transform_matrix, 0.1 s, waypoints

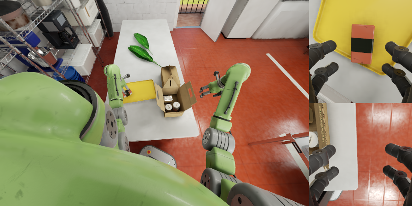R 599 -126 253, 21 12 -97, 50 -87 0, 69, tips 18 -43 147, 18 43 146, -18 43 146, -18 -43 146. L 474 493 115, 22 7 -97, -48 -86 -17, 68, tips 19 42 147, 18 -42 147, -18 -42 147, -18 42 147. Base. Camera 93 29 824, 44 21 -87, 43 -90 0
right matrix: 0.839 0.501 0.211 0.599 0.486 -0.866 0.123 -0.126 0.244 0.000 -0.970 0.253; gripper: 0.069; thumb: 0.018 -0.043 0.147; index: 0.018 0.043 0.146; middle: -0.018 0.043 0.146; ring: -0.018 -0.043 0.146
left matrix: 0.847 -0.483 0.220 0.474 -0.508 -0.858 0.071 0.493 0.154 -0.172 -0.973 0.115; gripper: 0.068; thumb: 0.019 0.042 0.147; index: 0.018 -0.042 0.147; middle: -0.018 -0.042 0.147; ring: -0.018 0.042 0.147
base: 0.000 0.000 0.000

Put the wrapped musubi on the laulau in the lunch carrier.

right matrix: 0.835 0.508 0.212 0.600 0.493 -0.861 0.124 -0.126 0.246 0.001 -0.969 0.254; gripper: 0.070; ring: -0.018 -0.044 0.146
left matrix: 0.848 -0.483 0.219 0.476 -0.508 -0.859 0.070 0.494 0.154 -0.171 -0.973 0.107; index: 0.018 -0.043 0.147; middle: -0.018 -0.043 0.147; ring: -0.018 0.043 0.147
base: 0.000 0.001 -0.001
